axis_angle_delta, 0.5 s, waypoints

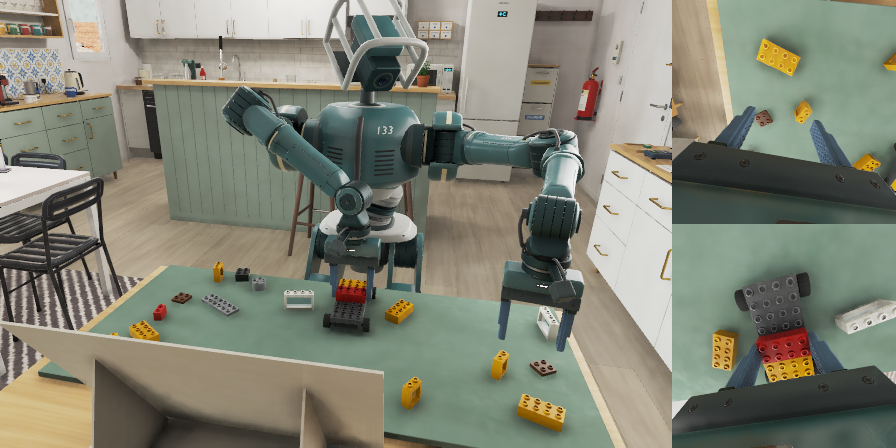R 423 39 60, 4 1 -100, 3 -100 -1, 63. L 580 366 109, -1 1 -100, -15 -99 -1, 77. Base. Camera 1256 180 546, -91 -19 -36, -21 98 1

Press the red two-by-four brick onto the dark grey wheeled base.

right position: -0.1 0.0 -0.1; rotation: 0.38 0.88 -0.29 0.6; gripper: 5.2
left position: 0.2 0.0 -0.1; rotation: -0.24 0.97 0.00 0.2
base: 0.0 0.0 0.0
